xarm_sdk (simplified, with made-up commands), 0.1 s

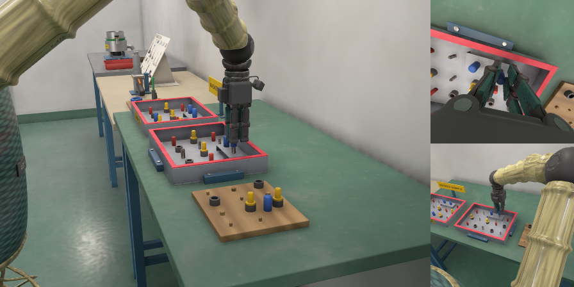R 703 185 74, 0 0 -100, 14 -99 0, 16. Camera 480 -945 428, 14 94 -31, 99 -15 -2
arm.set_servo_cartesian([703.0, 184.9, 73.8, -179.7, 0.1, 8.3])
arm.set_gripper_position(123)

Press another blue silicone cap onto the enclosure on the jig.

arm.set_servo_cartesian([703.3, 184.8, 73.4, -179.9, 0.1, 8.3])
arm.set_gripper_position(117)
